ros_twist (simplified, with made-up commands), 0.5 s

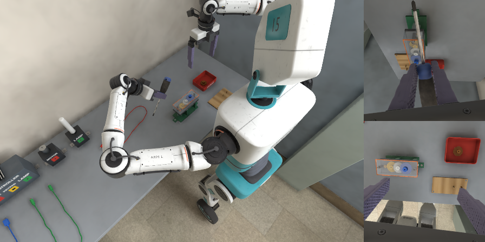R 444 -67 320, -1 6 -100, 2 -100 -6, 128. L 450 179 234, 1 -63 -77, 97 19 -14, 26. Base. Camera -110 484 1006, 42 -32 -85, -63 -78 -2

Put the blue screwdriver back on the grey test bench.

right_twist: {linear: {x: -0.002, y: -0.008, z: 0.000}, angular: {x: -0.06, y: -0.01, z: 0.00}}
right_gripper: {position: 0.128}
left_twist: {linear: {x: -0.026, y: 0.236, z: -0.020}, angular: {x: 0.26, y: 0.36, z: 0.52}}
left_gripper: {position: 0.000}
cmd_vel: {linear: {x: 0.000, y: 0.000}, angular: {z: 0.000}}
